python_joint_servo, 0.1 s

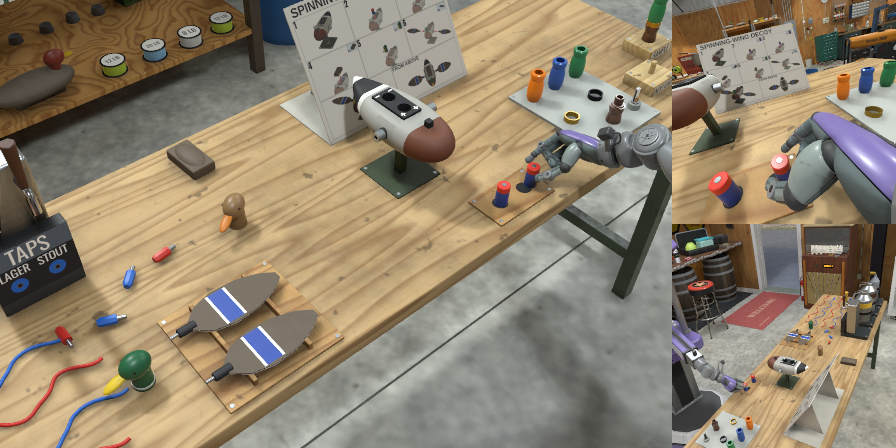R joints 5 80 63 51 -37 0, 738 81 53, 22 73 -64, 96 -29 0, 21, tips 15 19 122, 15 75 123, 6 37 87, -8 31 78, -18 32 71. Torso joints 585. Base. Camera -121 933 1043, 64 -30 -71, -44 -90 -1
arm.servo_j([0.081, 1.396, 0.063, 0.895, -0.651, -0.001])
arm.gripper.move(0.021)
arm.move_thumb(0.015, 0.019, 0.122)
arm.move_index(0.015, 0.075, 0.123)
arm.move_middle(0.006, 0.037, 0.087)
arm.move_ring(-0.008, 0.031, 0.078)
arm.move_little(-0.018, 0.032, 0.071)
torso.move(0.585)
base.move(0.000, 0.000, 0.000)

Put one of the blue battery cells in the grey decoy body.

arm.servo_j([0.081, 1.396, 0.063, 0.893, -0.651, 0.000])
arm.gripper.move(0.019)
arm.move_thumb(0.015, 0.023, 0.122)
arm.move_index(0.015, 0.074, 0.123)
arm.move_little(-0.017, 0.032, 0.070)
